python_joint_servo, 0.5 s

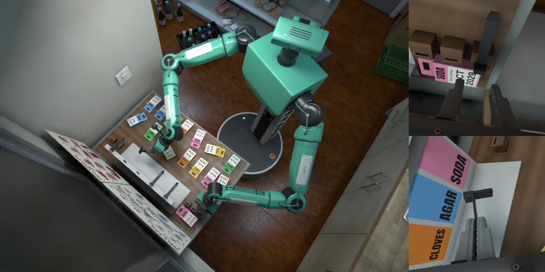R joints 74 22 -92 85 27 -76 -51, 763 -101 140, 71 -20 -67, -62 -64 -46, 2. L joints 46 43 -53 94 34 -79 60, 697 320 91, 47 16 -87, -32 95 0, 34. Torso joints 742. Base. Camera 745 407 1441, -20 -30 -93, -85 53 1
right.servo_j([1.295, 0.381, -1.611, 1.478, 0.474, -1.329, -0.888])
right.gripper.move(0.002)
left.servo_j([0.806, 0.744, -0.927, 1.643, 0.592, -1.387, 1.043])
left.gripper.move(0.034)
torso.move(0.742)
base.move(0.000, 0.000, 0.000)

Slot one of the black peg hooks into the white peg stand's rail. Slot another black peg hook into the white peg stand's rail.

right.servo_j([1.271, 0.541, -1.511, 1.600, 0.439, -0.951, -0.882])
right.gripper.move(0.000)
